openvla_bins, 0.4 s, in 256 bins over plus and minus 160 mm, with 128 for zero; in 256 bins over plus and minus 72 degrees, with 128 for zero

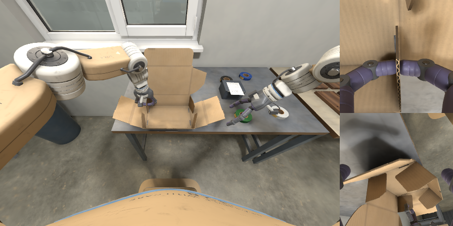R 280 4 516, -50 46 74, -44 60 -67, 114, tips 0 -66 146, 0 65 147. L -125 -43 646, 1 48 88, -100 -1 1, 0, tips 0 9 128, 0 -5 130. Base. Head 0 52. Camera 536, 0 -61 -79

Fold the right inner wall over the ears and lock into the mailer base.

133 149 152 128 124 127 229 128 128 128 128 128 128 128 128 128 128 128 128 0 128 128 128 128 128 128 128 128 128 128 128
